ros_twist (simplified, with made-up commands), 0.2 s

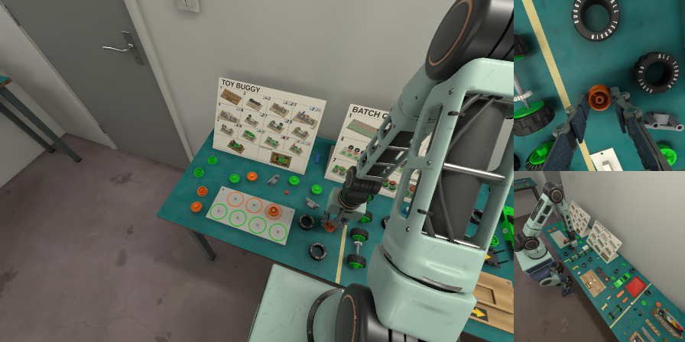R 349 18 27, -1 0 -100, -1 100 0, 36. Base. Camera -13 160 767, 53 20 -82, 35 -94 0

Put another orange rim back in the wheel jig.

twist: {linear: {x: 0.000, y: 0.000, z: 0.000}, angular: {x: 0.00, y: 0.00, z: 0.00}}
gripper: {position: 0.024}
cmd_vel: {linear: {x: 0.000, y: 0.000}, angular: {z: 0.00}}
